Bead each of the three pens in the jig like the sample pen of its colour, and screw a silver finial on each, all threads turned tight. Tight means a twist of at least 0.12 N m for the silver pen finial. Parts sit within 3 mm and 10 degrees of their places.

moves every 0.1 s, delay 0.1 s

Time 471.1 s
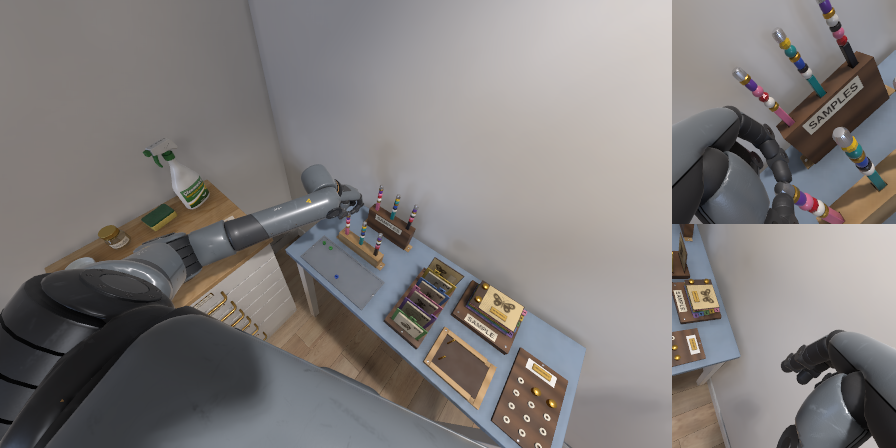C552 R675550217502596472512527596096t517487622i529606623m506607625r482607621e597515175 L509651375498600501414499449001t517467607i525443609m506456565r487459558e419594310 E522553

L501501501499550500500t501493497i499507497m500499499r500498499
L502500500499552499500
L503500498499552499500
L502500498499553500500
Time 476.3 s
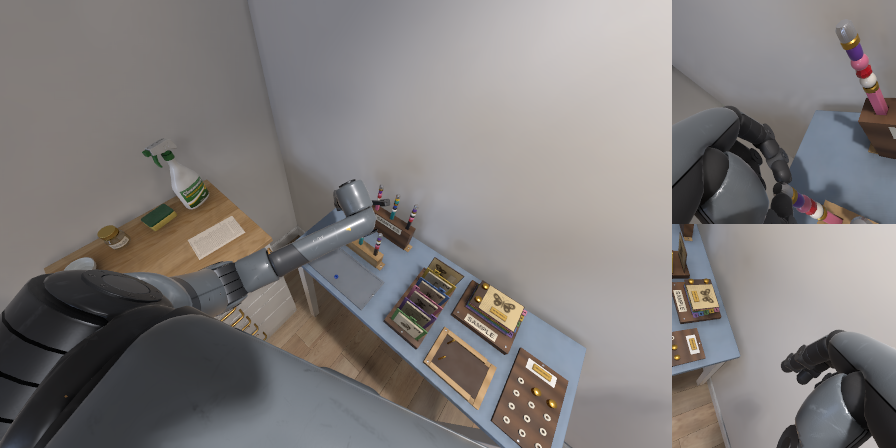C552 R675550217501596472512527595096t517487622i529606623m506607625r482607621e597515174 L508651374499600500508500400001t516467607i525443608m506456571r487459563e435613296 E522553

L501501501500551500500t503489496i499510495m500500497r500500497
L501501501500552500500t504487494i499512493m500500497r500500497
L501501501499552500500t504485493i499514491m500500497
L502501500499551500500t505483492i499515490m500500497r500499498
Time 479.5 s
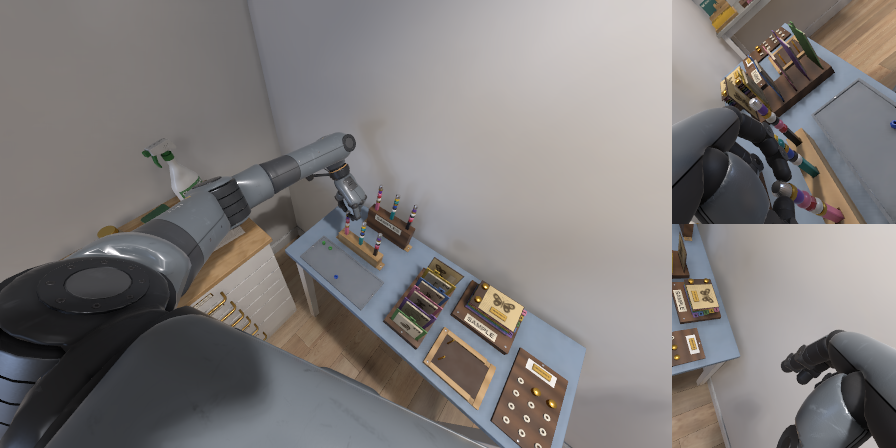C552 R675550217501596472512527595096t517487622i529606623m506607625r482607621e597515174 L509652375499600501415498552007t517471607i525440609m506455563r486457557e434586322 E522553

L498499499500448499500m500499507r500501505
L499500499500448499500m500500506r500501505e465515473
L500500499501449499500m500501505r500501505e477522470
L500499499501449499500m500501504r500501504
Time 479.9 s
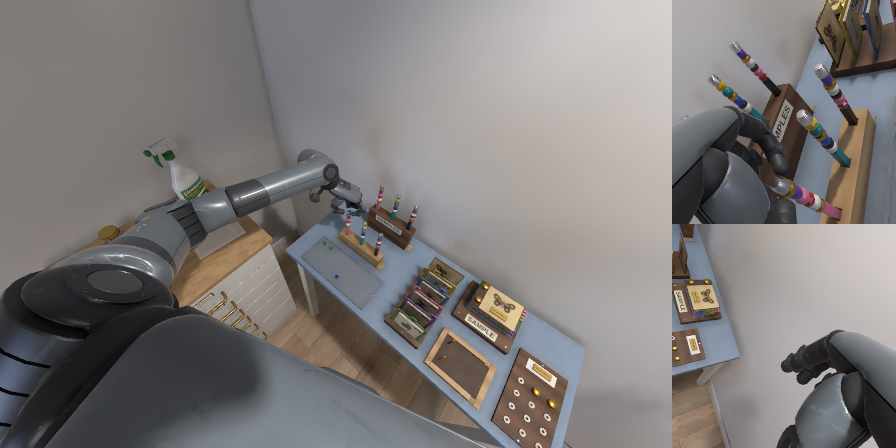C552 R675550217502596472512527595096t517487622i529606623m506607625r482607621e597515175 L508652375498600499403498477010t517472607i526435609m506456571r487459563e419593311 E522553

L501498499501448499500
L501499499501449499500
L500499500502464499500
L501499500502485500500
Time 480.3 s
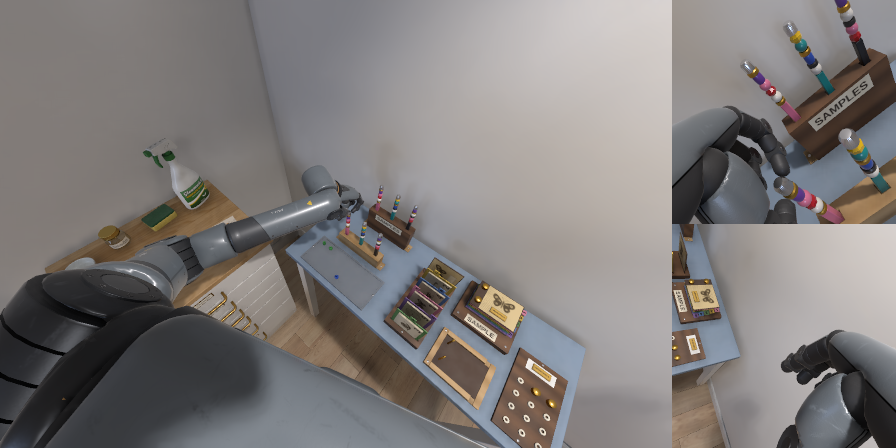C552 R675550217502596472512527595096t517487622i529606623m506607625r482607621e597515175 L508652375500600499443499418010t517472607i526435609m506456574r487460566e423605301 E522553

L501500500
L500501500500500500500
Lt501499500i500502500
L501500501t500495500i499505500
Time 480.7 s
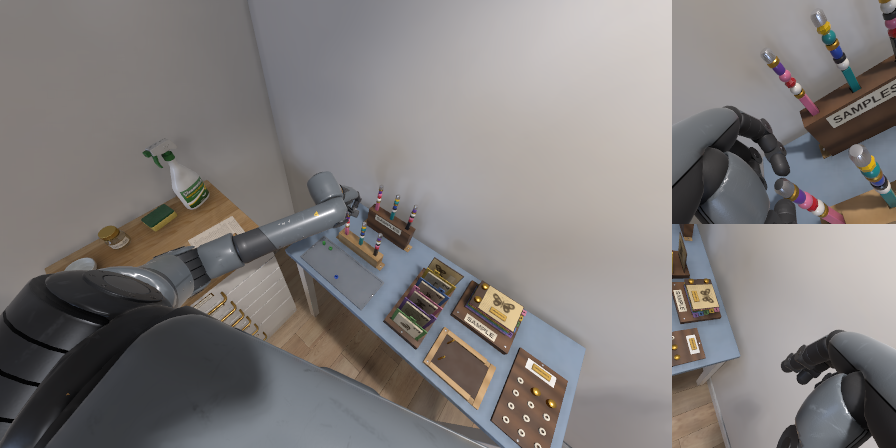C552 R675550217502596472512527595096t517487622i529606623m506607625r482607621e597515174 L508652375500600500449500414010t517472607i526435609m506456574r487460566e423606300 E522553

L504500502
Lt500497500i500505500
Li499505500
Lt500504500i499505500
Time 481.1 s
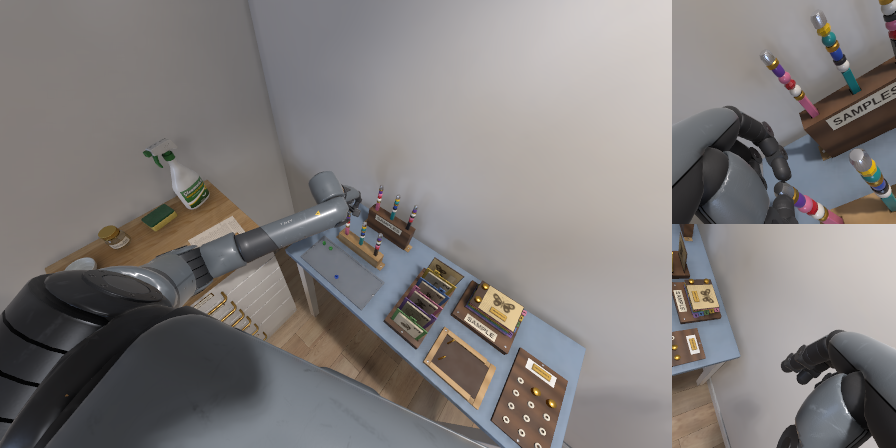C552 R675550217502596472512527595096t517487622i529606623m506607625r482607621e597515175 L509652376500600500449500414003t517468608i525441609m506456574r487460566e424606301 E522553

Li500503500
Lt501494497i499505496m500500499r500500499
Lt502484493i499510492m500500497r500500497
L499500499500506500500t504477489i499516488
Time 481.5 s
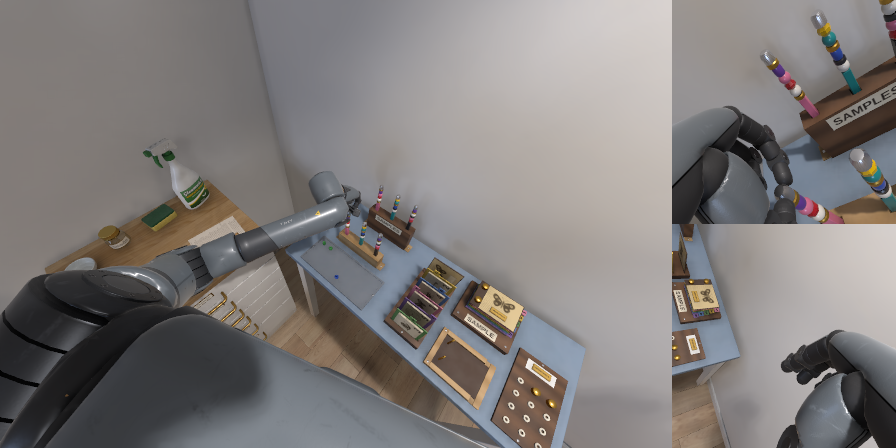C552 R675550217502596472512527595096t517487622i529606623m506607625r482607621e597515174 L509652376500600500449500414002t517469607i525445608m506456574r487459566e424606301 E522553

L498500497500514500500t504480490m500500497r500500497
L498500498500520500500t504479490i499518488m500500497r500500497
L499501499500523500500m500500497r500500497
L499501500499517500500i499519487m500500497r500500497
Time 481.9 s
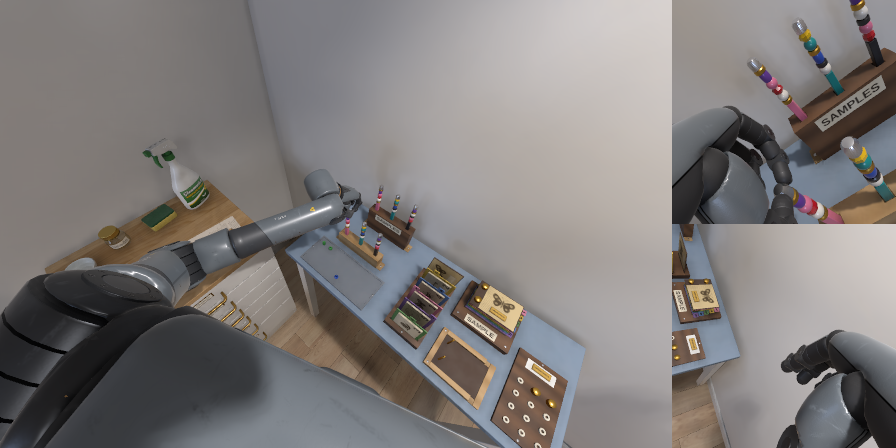C552 R675550217502596472512527595096t517487622i529606623m506607625r482607621e597515175 L509652375500600501431500428001t517467607i525444609m506456570r487459562e420601304 E522553

hold
Lm500500497r500499497
L499501500500500501500
Lm500500497
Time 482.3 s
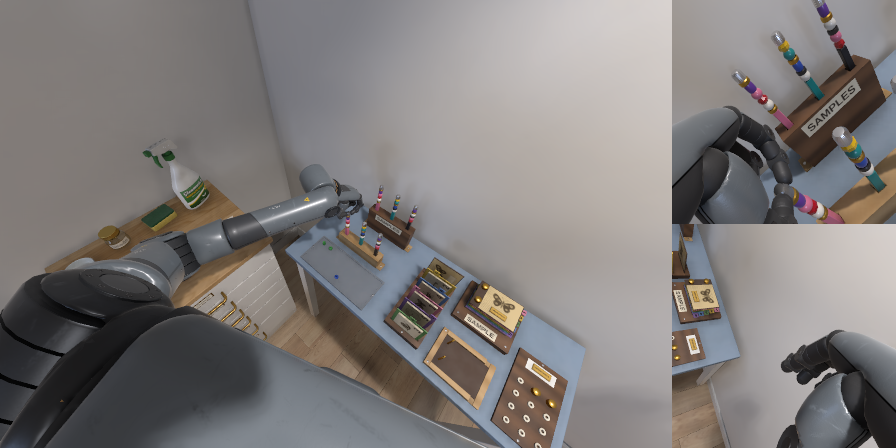C552 R675550217502596472512527595096t517487622i529606623m506607625r482607621e597515175 L509652375500600500423500436001t517467607i525444609m506456566r487459558e419600305 E522553

Lm500499498r500499499
L500501500500511500500
L501501500500525501500
L501501501499532501500
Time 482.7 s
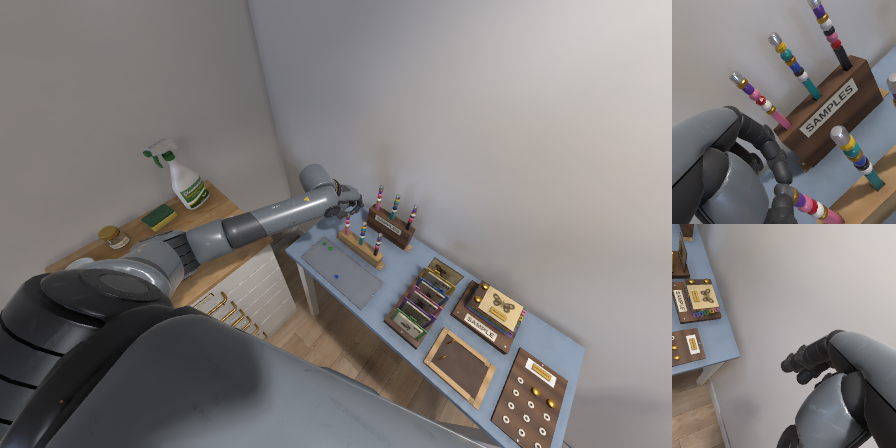C552 R675550217502596472512527596096t517487622i529606623m506607625r482607621e597515175 L509652375500600501416500445001t517467607i525444609m506455564r486458557e418596308 E522553

L501501501499532500500
L501501500500522500500
L500501500500509500500
hold
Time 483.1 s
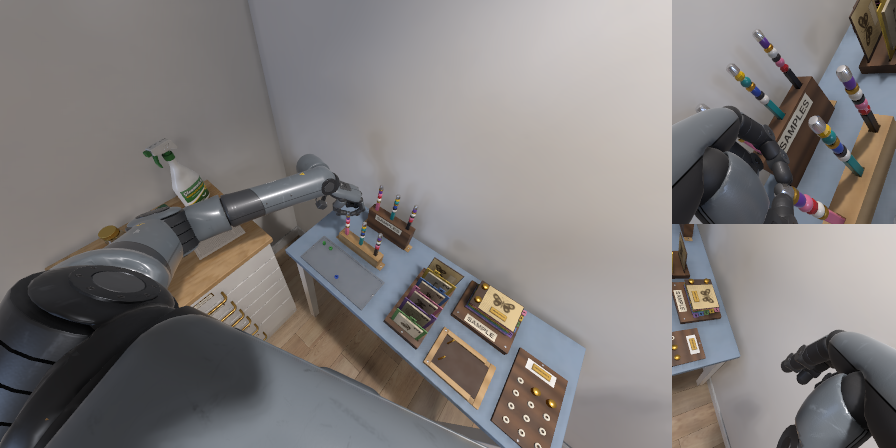C552 R675550217502596472512527595096t517487622i529606623m506607625r482607621e597515174 L509652375500600501402500479001t517467607i525444609m506455564r486458557e419591313 E522553

hold
hold
L500501500499512501500
L501501500499525501500
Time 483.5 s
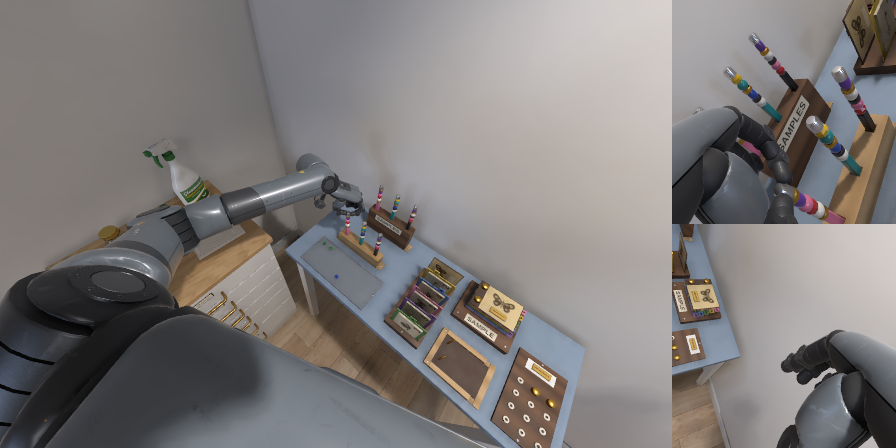C552 R675550217502596472512527596096t517487622i529606623m506607625r482607621e597515175 L509652375500600501402500482001t517467607i525444609m506455564r486458557e421590314 E522553

L501501500500530501500
L501501499500528500500
L501501500500517500500
L500501500
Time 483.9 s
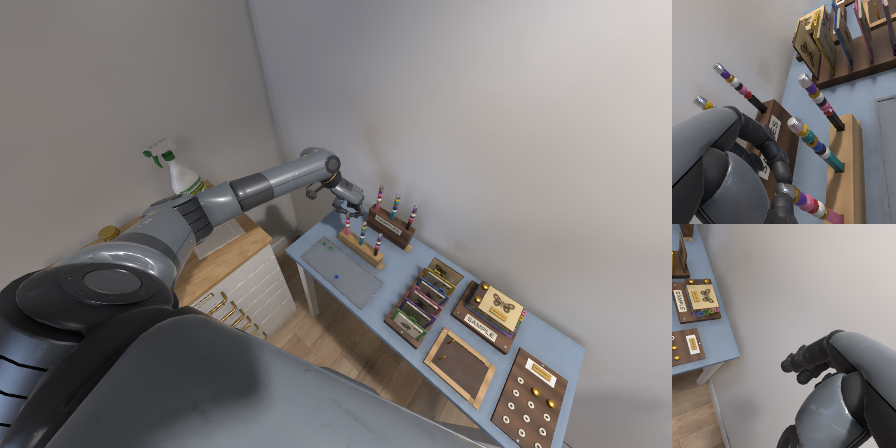C552 R675550217502596472512527595096t517487622i529606623m506607625r482607621e597515174 L510652374501600501402501522001t517467607i525444609m506455564r486458557e428588319 E522553

L500501500500501501500
L500501500
L500501500500501501500
L500501500500510501500
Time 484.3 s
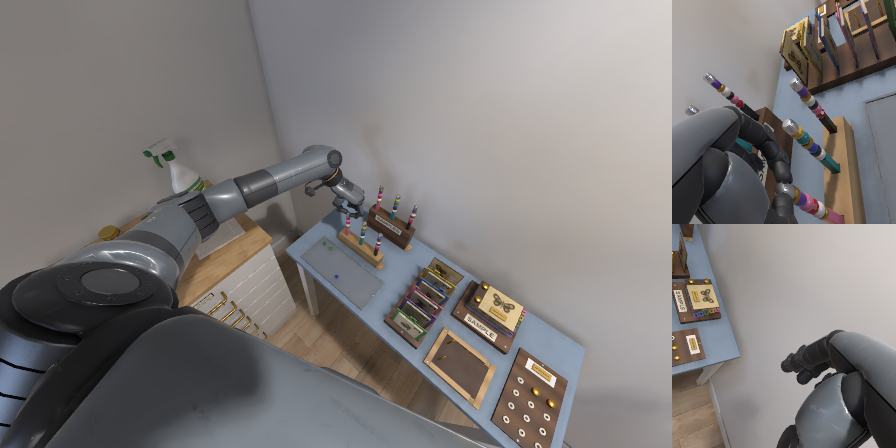C552 R675550217502596472512527595096t517487622i529606623m506607625r482607621e597515175 L510652374500600500403500524001t517467607i525444609m506455564r486458557e428588319 E522553

L500501499500519501500
L500501499500522501500t503482491i498518488m500500499r500499499
L501501499500521500500t503484492i499516489
L500501500500514500500
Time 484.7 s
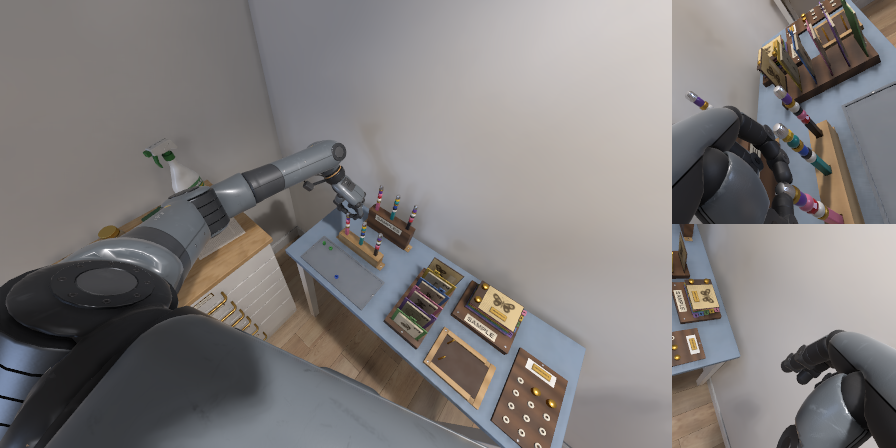C552 R675550217502596472512527595096t517487622i529606623m506607625r482607621e597515174 L510652374500600500413500549001t517467607i525444609m506455563r486457556e436586323 E522553

L500501500t503485493i499515490
Lt503483492i499516489
Lt503481490i499518487
Lt503480490i499519486
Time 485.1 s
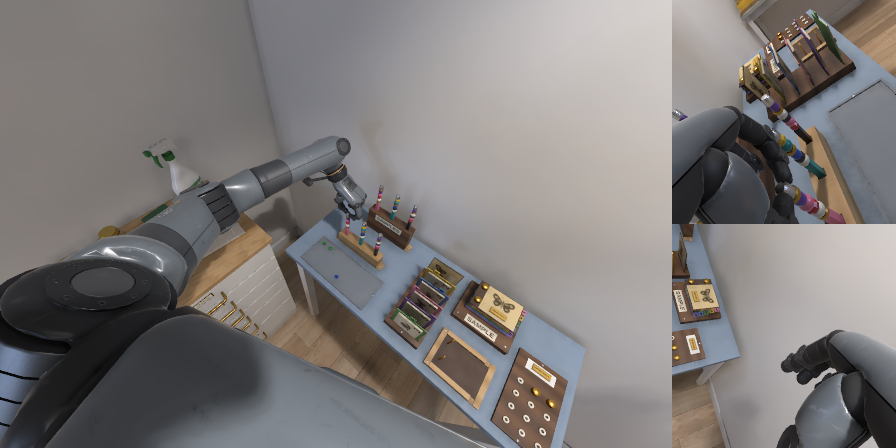C552 R675550217502596472512527595096t517487622i529606623m506607625r482607621e597515175 L510652374501600500417500556001t517467607i525444609m506455563r486457556e438586323 E522553

L500501500500501501500
L500501500501507501500
L501501500501514500500
L500501500500517500500
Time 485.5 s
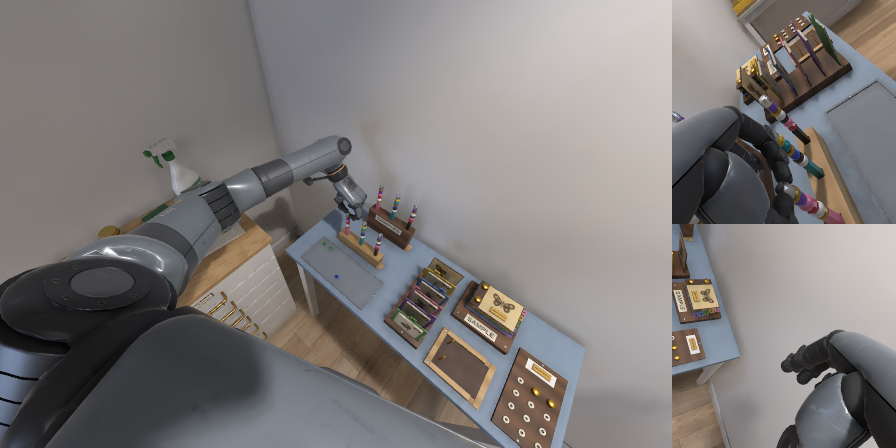C552 R675550217502596472512527595096t517487622i529606623m506607625r482607621e597515175 L510652374500600501421500562001t517467607i525444609m506455563r486457556e441585324 E522553

L500501499500516501500
L500501500500510501500
hold
hold
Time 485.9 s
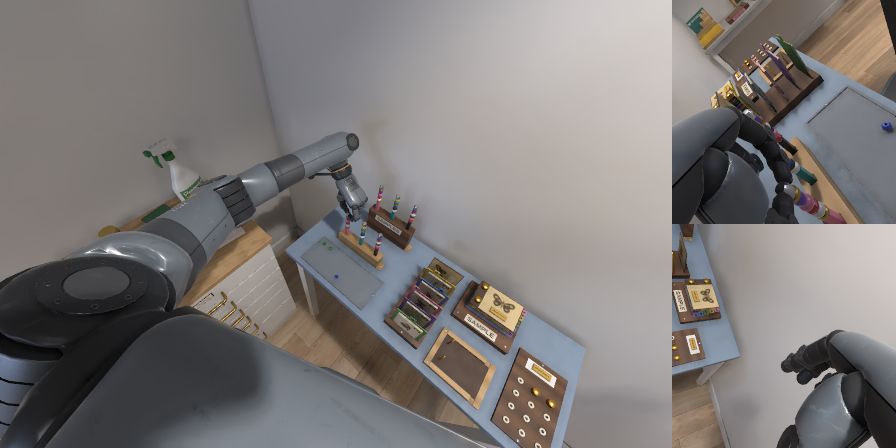C552 R675550217502596472512527595096t517487622i529606623m506607625r482607621e597515174 L510652374501600500434501576001t517467607i525444609m506455563r486457556e446583326 E522553

Lt502485493i499515490
L500501501501498501500t501495498i500506497
L499501502501497501500t500501500i500499500
L498501502500494500500t500501500
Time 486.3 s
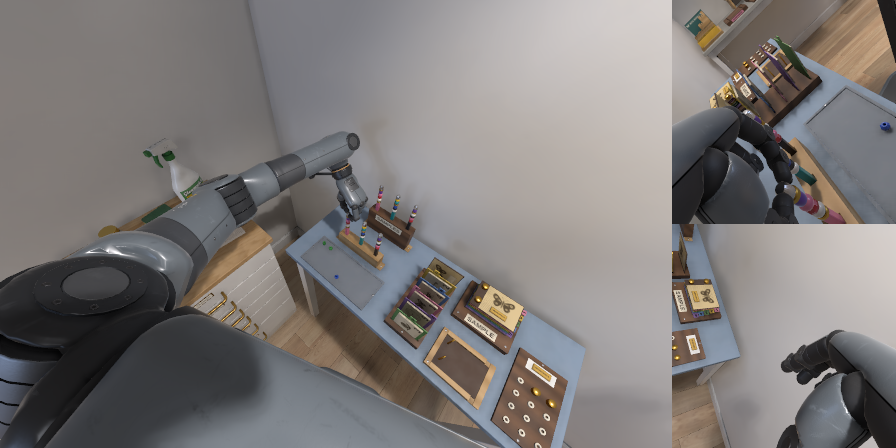C552 R675550217502596472512527595096t517487622i529606623m506607625r482607621e597515175 L510652374500600500433500575002t517468607i525444609m506455563r486457556e446583326 E522553

L498501502500477500500t500502500i500498500
L497501502501460500500t500502500i500498500
L497500501501452500500t501506500i501493500m500500502r500501502
L497498500500450499500t501504500m500500506r500502506
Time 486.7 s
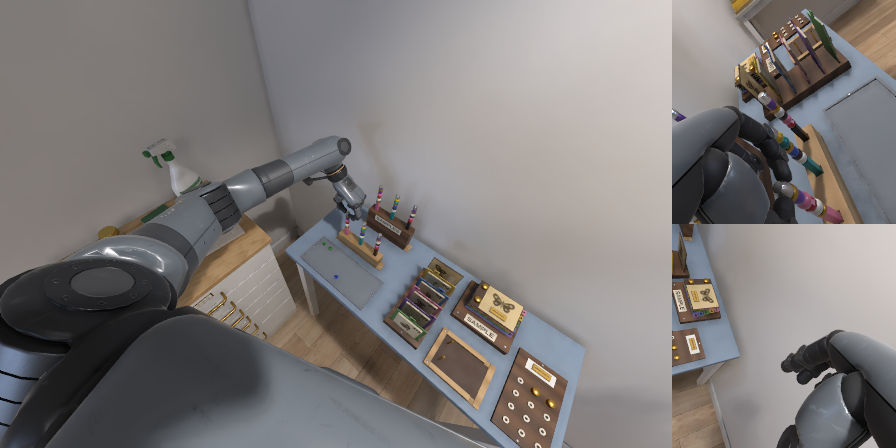C552 R675550217501596472512527595096t517487622i529606623m506607625r482607621e597515174 L509652375499600501409498542006t517470607i525441609m506455563r486457556e431588320 E522553

L498499500500450499500t500501500m500500507r500503506
L500499500501450499500m500500506r500502506
L501499499501451499500m500500505r500501505
L501499498501452498500m500501504
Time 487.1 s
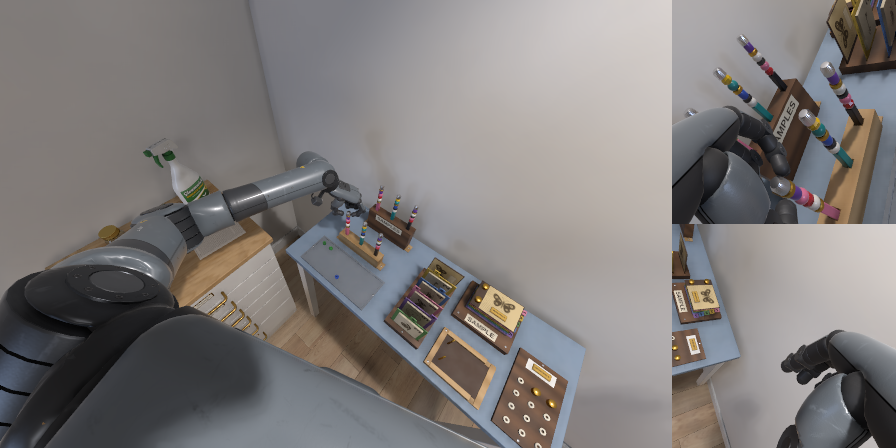C552 R675550217502596472512527595096t517487622i529606623m506607625r482607621e597515175 L508652375498600500405498470011t517472607i526435609m506455571r487460563e418593311 E522553

L501499499501452498500m500501503r500500502
L500498500501453499500
L500498501501468500500m500500501
L501499501
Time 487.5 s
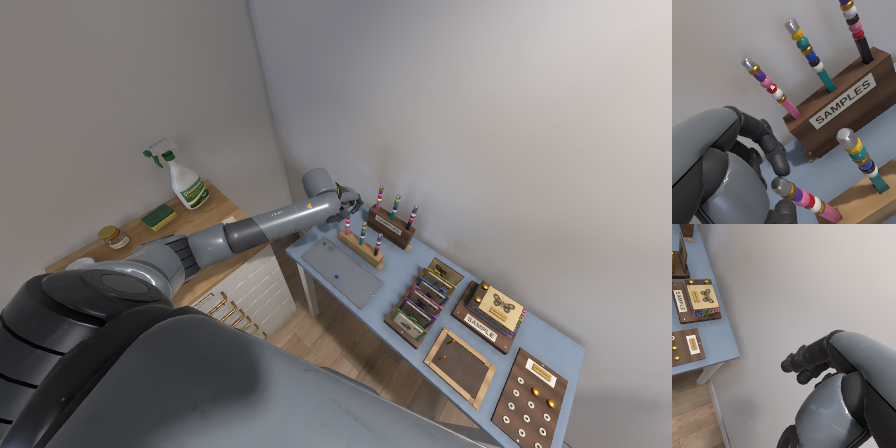C552 R675550217502596472512527595096t517487622i529606623m506607625r482607621e597515175 L508652374500600499444499417010t517472607i526435609m506456574r487460566e422604302 E522553

L501500500501498500500
hold
L499500500
hold
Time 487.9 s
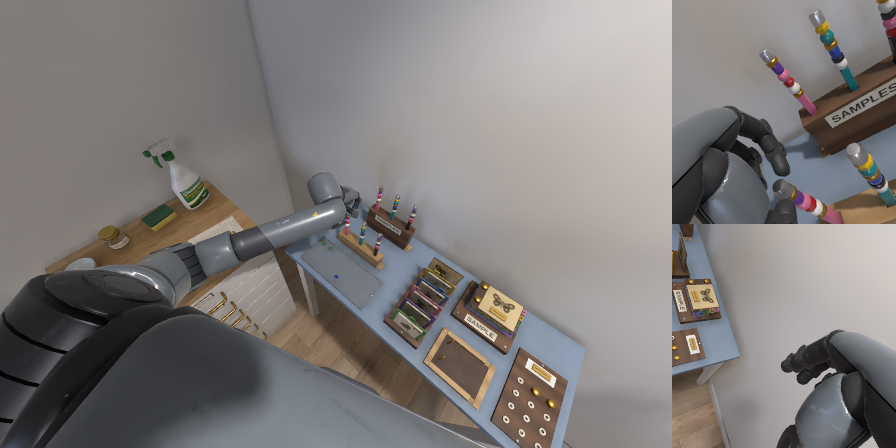C552 R675550217502596472512527595096t517487622i529606623m506607625r482607621e597515174 L508652374500600500449500414010t517472607i526435609m506456575r487460566e422604301 E522553

L500500500
L501500501t500495500i499505499
L501500502
L501500502i499505500
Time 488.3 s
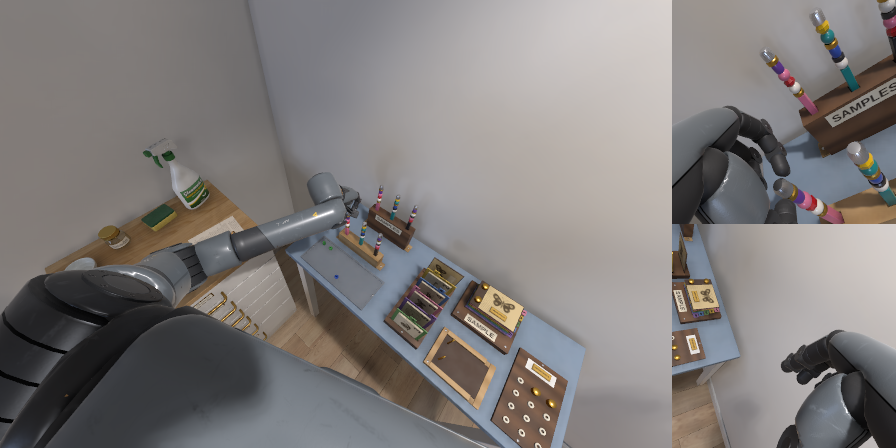C552 R675550217502596472512527595096t517487622i529606623m506607625r482607621e597515175 L508652375499600500448500414006t517470607i525438609m506456575r487460566e422604302 E522553

Li500504500
Li500505500
Lt501500499i500503499
L500500500t501493496i499508495m500500498r500499498
